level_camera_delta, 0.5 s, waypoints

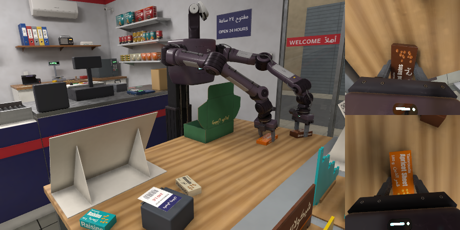R 514 475 1209, 25 94 24, 69 0 -72, 57. L 735 478 1267, 0 100 0, -28 0 96, 56. Base. Camera 493, -1 25 97, 100 5 0

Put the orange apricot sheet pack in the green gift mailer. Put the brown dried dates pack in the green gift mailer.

R500406500499502501495 L469423512500483500496
